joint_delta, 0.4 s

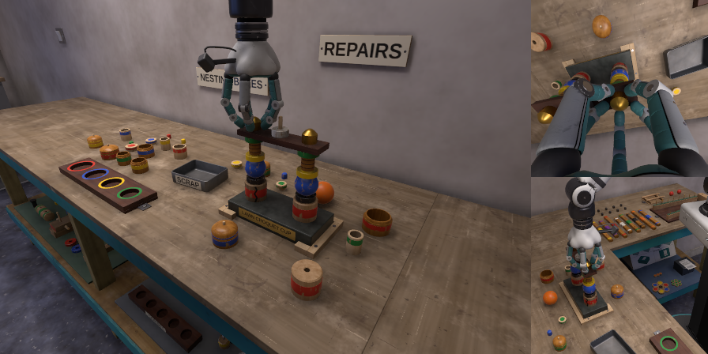R joints -7 28 103 0 49 -27, 588 70 219, 0 0 -100, 82 57 0, 36, tips 0 -26 146, 24 -8 146, 15 21 147, -15 21 147, -24 -8 147. Torso joints 786. Base. Camera 232 -396 387, 57 69 -45, 77 -64 -1

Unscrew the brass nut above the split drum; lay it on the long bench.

R500501498501501993501t500500500i501500500m500501500r499500500l500500500 B500500500
